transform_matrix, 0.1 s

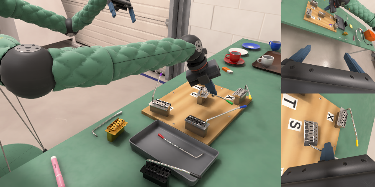R 1027 -428 71, 53 -8 -84, 77 -36 52, 0. L 764 58 244, 13 -78 -61, -84 -41 35, 110. Camera 606 -1135 529, 17 84 -51, 98 -20 0
right matrix: 0.345 0.773 0.532 1.027 0.930 -0.358 -0.083 -0.428 0.127 0.523 -0.843 0.071; gripper: 0.000
left matrix: 0.520 -0.844 0.131 0.764 -0.469 -0.410 -0.782 0.058 0.714 0.345 -0.609 0.244; gripper: 0.110

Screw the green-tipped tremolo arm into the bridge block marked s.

right matrix: 0.294 0.832 0.470 0.986 0.952 -0.297 -0.071 -0.442 0.080 0.469 -0.880 0.071
left matrix: 0.520 -0.844 0.130 0.764 -0.469 -0.410 -0.782 0.058 0.714 0.345 -0.609 0.244
